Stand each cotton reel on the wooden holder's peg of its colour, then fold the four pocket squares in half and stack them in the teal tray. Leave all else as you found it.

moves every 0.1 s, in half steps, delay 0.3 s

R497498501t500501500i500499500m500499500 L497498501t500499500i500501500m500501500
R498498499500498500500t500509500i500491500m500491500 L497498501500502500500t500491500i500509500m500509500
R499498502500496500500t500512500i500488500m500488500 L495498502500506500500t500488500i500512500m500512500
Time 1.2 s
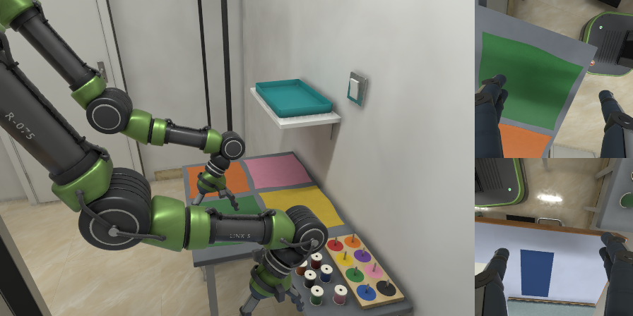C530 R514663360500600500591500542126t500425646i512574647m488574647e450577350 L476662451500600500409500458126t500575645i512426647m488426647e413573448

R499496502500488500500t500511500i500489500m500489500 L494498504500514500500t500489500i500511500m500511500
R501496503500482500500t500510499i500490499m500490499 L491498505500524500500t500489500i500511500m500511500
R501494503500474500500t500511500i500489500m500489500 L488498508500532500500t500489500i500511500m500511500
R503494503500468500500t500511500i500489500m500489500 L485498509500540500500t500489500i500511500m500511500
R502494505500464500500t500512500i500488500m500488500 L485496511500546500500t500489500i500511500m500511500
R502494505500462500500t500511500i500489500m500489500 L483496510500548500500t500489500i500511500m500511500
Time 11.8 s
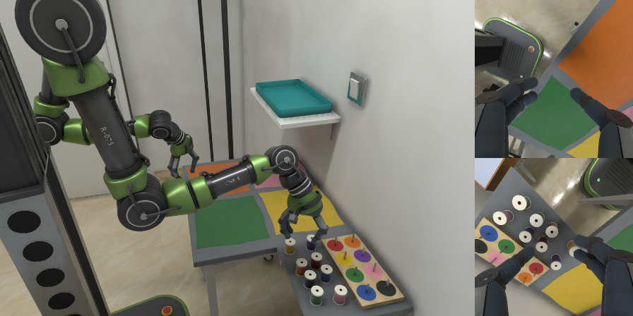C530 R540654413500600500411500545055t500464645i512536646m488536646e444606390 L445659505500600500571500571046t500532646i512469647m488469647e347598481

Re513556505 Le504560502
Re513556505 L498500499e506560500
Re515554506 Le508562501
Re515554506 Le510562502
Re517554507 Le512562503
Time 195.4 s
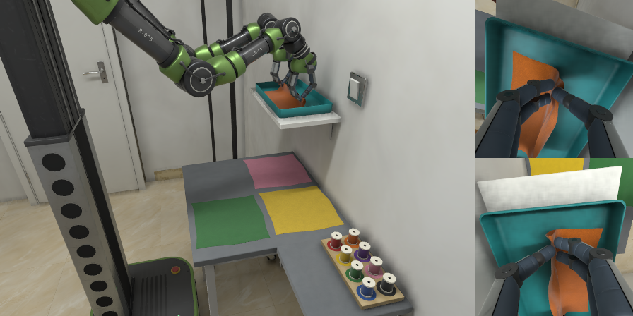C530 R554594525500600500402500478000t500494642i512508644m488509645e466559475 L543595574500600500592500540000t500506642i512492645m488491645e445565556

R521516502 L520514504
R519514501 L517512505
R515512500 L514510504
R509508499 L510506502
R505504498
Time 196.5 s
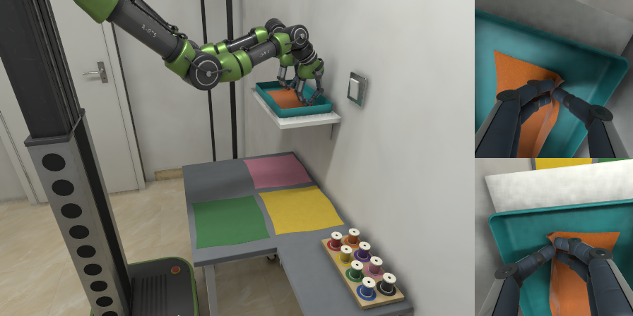C530 R561599526500600500402500478000t500493642i512508644m488509645e470555477 L550600576500600500592500540000t500506642i512492645m488491645e449561557

Rt500512494i500491496m500489495 Lt500489494i500510496m500511495
Rt500503499i500497499m500496498 L498500499t500498499i500502499m500504498
Rt500493503i500504502m500504501 Lt500507502i500495501m500496500
Rt500491503i500506502m500506501 Lt500510503i500493502m500494501
Rt500490503i500507502m500507501 Lt500510503i500492502m500493502
Rt500494501m500504501 Lt500505502i500495502m500496502
Rt500498500i500502500 Li500498501m500498501
Rt500499500i500501500m500501500 Lt500501500i500499500m500499500
R498496499t500497500i500503500m500503500 L499498497t500503500i500497500m500497500
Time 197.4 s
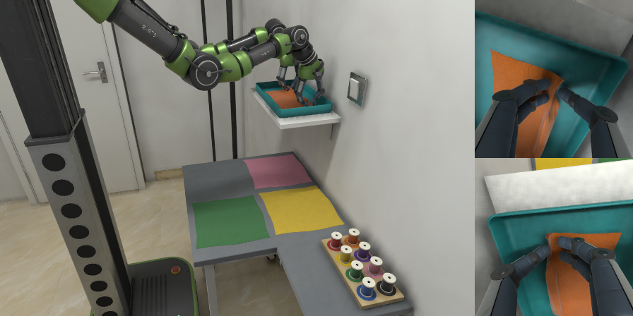C530 R561599526500600500402500479013t500485645i512514646m488514646e470555477 L550600576500600500592500540013t500516645i512486647m488486646e449561557

R503496499t500499500i500501500m500501500 L503496499t500500499i500500499m500499500
R506494500t500496500i500504500m500504500 L506494500t500504500i500496500m500495500
R509490499 L508490501
R509484499 L508484501m500497500
R506478500 L506478500
R503480499 L503480499
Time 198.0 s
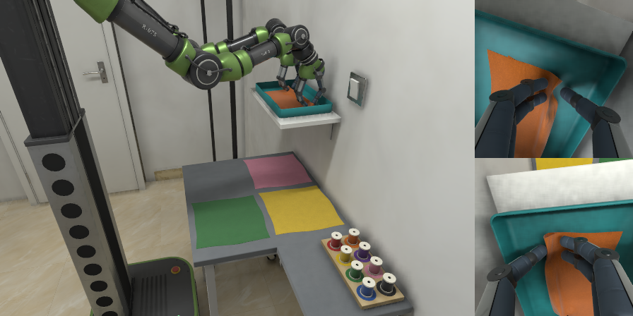C530 R562599526500600500402500479020t500481645i512518646m488518647e471554477 L551600576500600500592500540019t500519645i512482647m488482647e450561557

R501484498 L500484500
hold
hold
hold
hold
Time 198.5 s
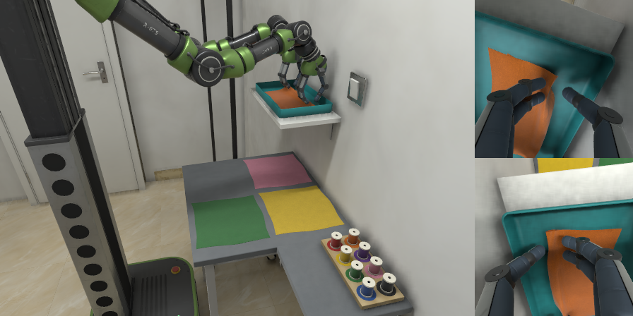C530 R563596527500600500402500479024t500479646i512520646m488520647e472553478 L552597576500600500592500540024t500521646i512480647m488480647e452559557

hold
hold
R496498498 L497498497
hold
hold
L496498498
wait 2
R496492498 L496490498
R496482498 L496480498
R496470498 L494468498
R494460498 L494458498
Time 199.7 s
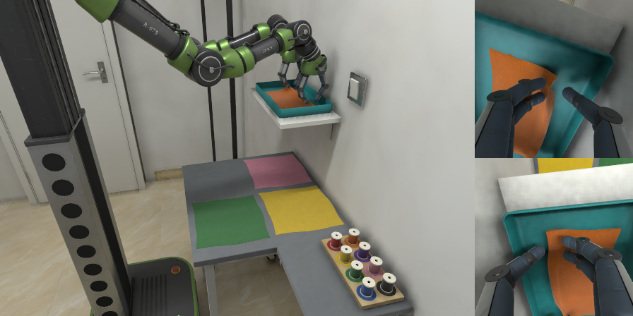C530 R563596526500600500402500479024t500479646i512520646m488520647e472552478 L552596576500600500592500540024t500521646i512480647m488480647e452559557

R493454497 L491452496500498500500
R487454495t500496500i500505500m500504500 L489448495t500504500i500496500m500496500
R476452494t500494500i500506500m500506500 L477448493t500506500i500494500m500494500
R464454492 L466450492500498500500
R451454488i500503500 L451454488
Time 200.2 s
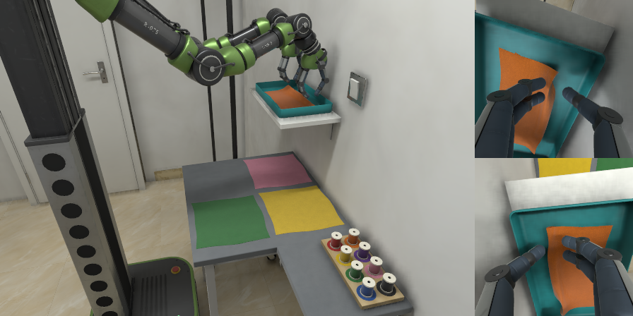C530 R563590526500600500402500479024t500479646i512520646m488520647e473552478 L552590576500600500592500540024t500521646i512480647m488480647e452558557

R443458487 L443458487500496500500
R441464486 L439464485m500499500
R445470488 L443470487
R457476488 L456476490
R469484491 L469484491
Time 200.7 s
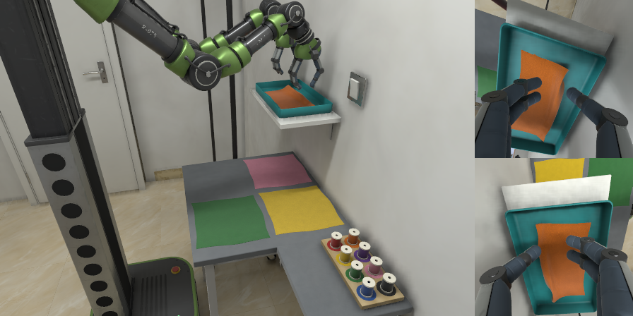C530 R555581525500600500402500479036t500473646i512526647m488526647e470555477 L544581575501600500591499542035t500527646i512474647m488475647e450561557

R481490494 L483490495
hold
hold
hold
hold
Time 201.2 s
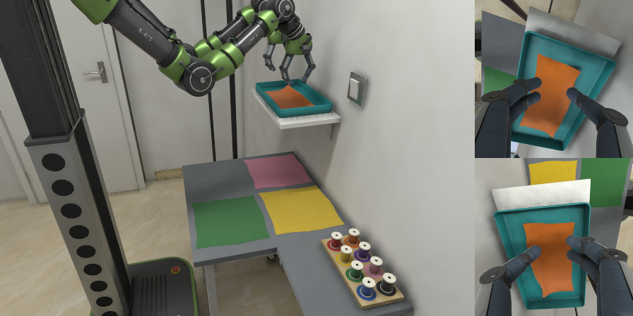C530 R548578523500600500402500479036t500473646i512526647m488526647e466559476 L537577573501600500591499542036t500527646i512474647m488474647e446564556

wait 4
L498504499
R496498498 L498510499
L496524498
L496536500500502500500
L497550501
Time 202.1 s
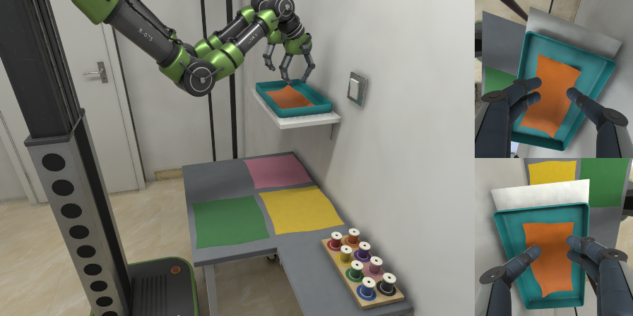C530 R548577523500600500402500479036t500473646i512526647m488526647e466559476 L537578573500600500591500542036t500527646i512474647m488474647e446564556

L497558503
L497566503500502500500
L497568503500504500500
L499568502
L501564503500504500500
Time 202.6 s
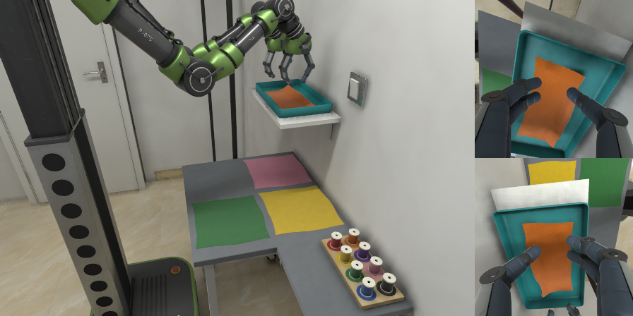C530 R548577523500600500402500479036t500473646i512526647m488526647e466559476 L537585574500600500591500542036t500527646i512474647m488474647e443566556

L509548504
L517528505
L526512505
L530504506
L533500505
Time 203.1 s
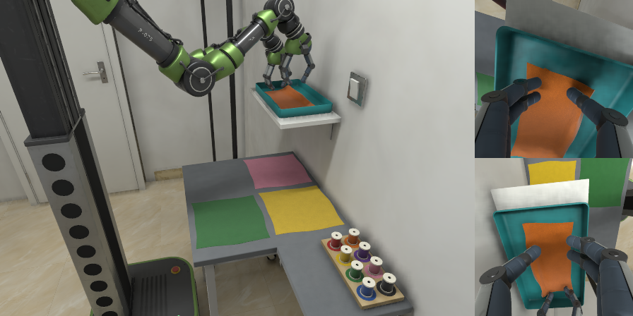C530 R548577523500600500402500479036t500473646i512526647m488526647e466559476 L538598575500600500592501539036t500527646i512474647m488474647e440569556

L532500507
L532498507
L530498506
L530498506
L528496505
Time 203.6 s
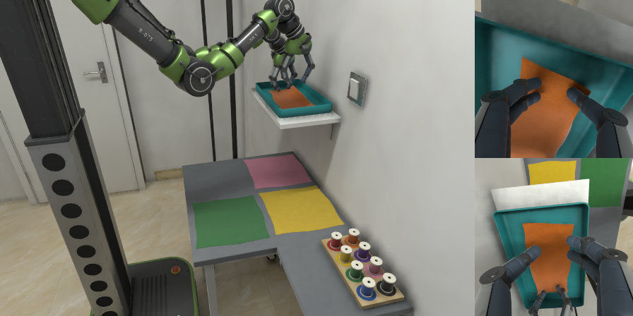C530 R548577523500600500402500479036t500473646i512526647m488526647e466559476 L544600576500600500592501539036t500527646i512474647m488474647e444565557

L524486504
L517474501
L507460499
L497450497
L492446494
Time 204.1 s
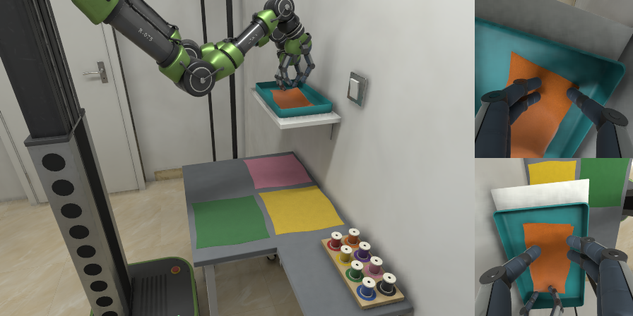C530 R548577523500600500402500479036t500473646i512526647m488526647e466559476 L550599577500600500592500539036t500527646i512474647m488474647e449561558

L485444494
L478444491
L468444489500498500500
L456448486
L446452484502496501500
